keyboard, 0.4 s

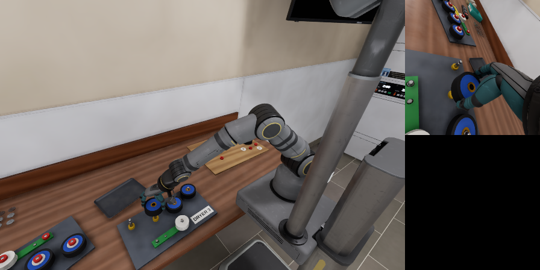R -171 617 489, 0 100 0, -99 0 17, 66, tips 13 3 105, 18 81 106, 3 81 106. Base. Camera 1540, 1 51 86, 100 -3 0

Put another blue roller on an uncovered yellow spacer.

> d1 f22 x14
